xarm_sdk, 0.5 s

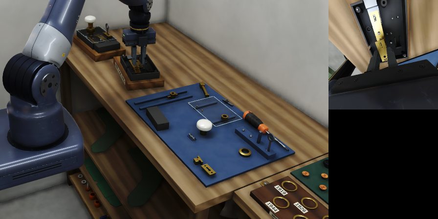R 502 262 84, 0 -1 -100, 99 -14 0, 21. Base. Camera -147 -972 755, 45 72 -53, 87 -50 7
arm.set_servo_cartesian([502.1, 262.4, 83.6, 179.9, 0.4, 81.9])
arm.set_gripper_position(162)
base.move(0.0, 0.0, 0.0)

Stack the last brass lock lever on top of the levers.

arm.set_servo_cartesian([512.5, 319.0, 70.9, 179.9, 0.0, 79.2])
arm.set_gripper_position(0)
base.move(-0.2, 0.1, 0.0)
